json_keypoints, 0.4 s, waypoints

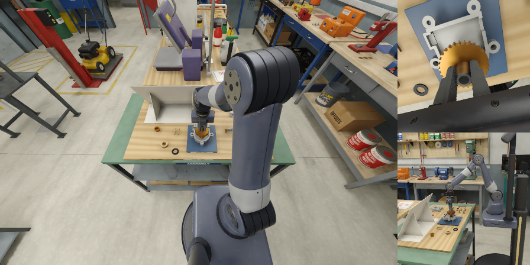R 460 136 133, 0 1 -100, 0 -100 -1, 22. Base. Head 0 54. Camera 14 154 714, 58 0 -81, 0 -100 0
{"arm": {"points": [459.9, 135.1, 252.7, 459.9, 156.6, 132.8, 459.9, 114.9, 132.6]}, "base": [0.0, 0.0, 0.000], "head": [0.002, 0.948]}

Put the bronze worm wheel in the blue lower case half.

{"arm": {"points": [460.5, 135.3, 247.7, 460.4, 146.0, 127.8, 460.4, 125.8, 127.7]}}
